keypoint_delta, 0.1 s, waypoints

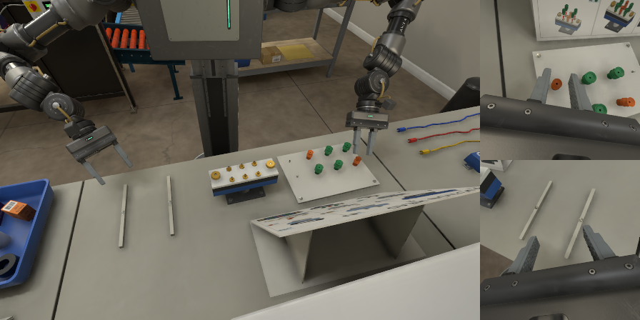R -350 515 389, 56 65 -52, -69 1 -73, 72. L 391 536 489, -10 67 -73, -99 -1 13, 30. Camera 1429, 0 76 64, 100 0 0

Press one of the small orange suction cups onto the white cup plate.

R500500501 L500500500499500500499500499
